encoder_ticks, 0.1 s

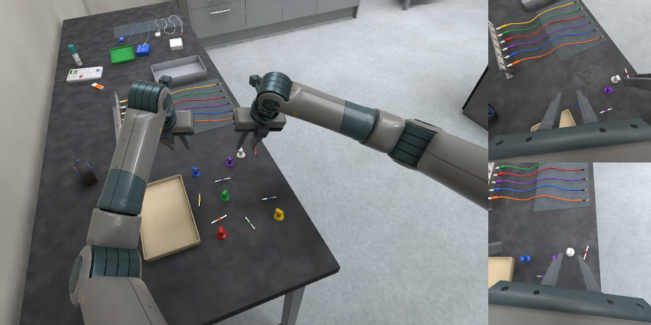R joints 65 12 -59 83 -134 88 -114, 760 0 70, 40 16 -90, -12 -97 -23, 34. L joints 58 21 -35 85 -138 97 16, 794 188 109, 42 -14 -90, -31 -95 0, 34. Torso joints 663. Camera 143 203 682, 65 -20 -73, -35 -94 -5
2784,2189,1372,2993,520,3052,755,34,2706,2293,1644,3014,476,3150,2225,34,663

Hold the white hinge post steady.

2778,2187,1367,2985,511,3038,753,26,2706,2293,1644,3013,477,3150,2225,34,663
